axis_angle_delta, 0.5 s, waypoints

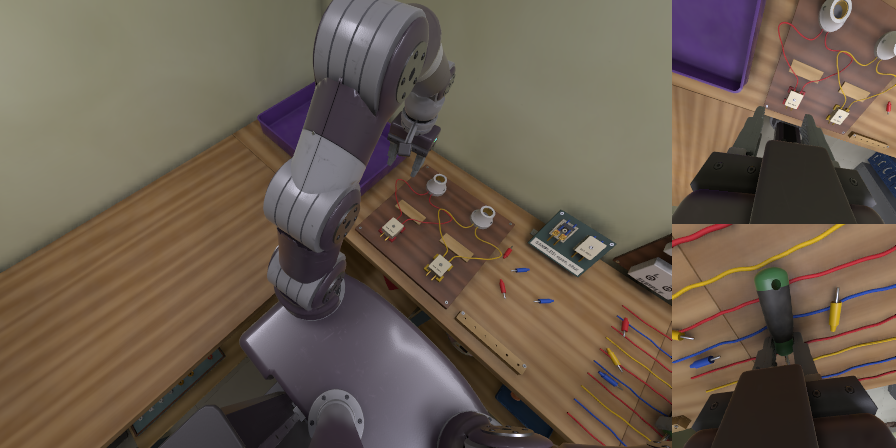R 436 -547 4, 1 -1 -100, -16 -99 1, 27. L 423 253 227, 0 0 -100, 19 -98 0, 53. Base. Camera -12 46 749, 34 34 -88, 71 -70 0

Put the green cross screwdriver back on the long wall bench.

right position: 0.0 0.0 1.1; rotation: 0.30 -0.08 0.95 0.7; gripper: 5.6
left position: 0.0 0.0 0.0
base: 0.0 0.0 0.0
